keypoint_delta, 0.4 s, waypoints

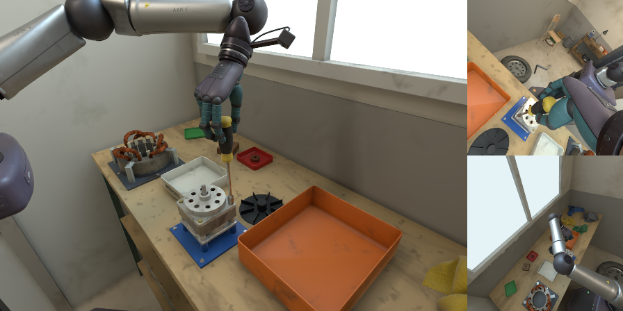R -29 237 491, 1 100 0, -62 1 -79, 32, tips 15 22 125, 24 68 125, 6 70 125, -10 43 56, -22 42 51. Base. Camera 1360, -3 51 86, 100 5 0

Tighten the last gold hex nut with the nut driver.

R501499500507501511492501491t500495500i500509500m500506500r500497508l500498505 B500499500
